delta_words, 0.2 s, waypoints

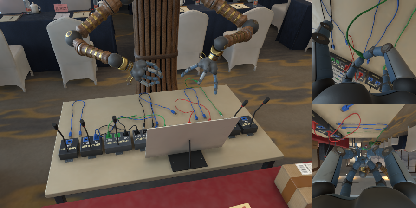R 13 740 1266, 86 48 16, 20 -62 76, 38, tips 0 -29 179, 29 0 179, 0 29 179, -29 0 179. L 274 805 1301, -37 93 -8, 32 20 93, 4, tips 0 11 161, 116 0 177, 1 -12 161, -121 0 176. Base. Camera 965, 0 60 80, 100 0 0

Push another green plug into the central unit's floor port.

R right 25 down 3 away 7 tipaway 0 open 1t500499500i501500500m500501500r499500500 L left 17 up 10 away 9 tipaway 5 ccw 14 tipleft 7 close 4t500486488m499522480r500500500 B500500500
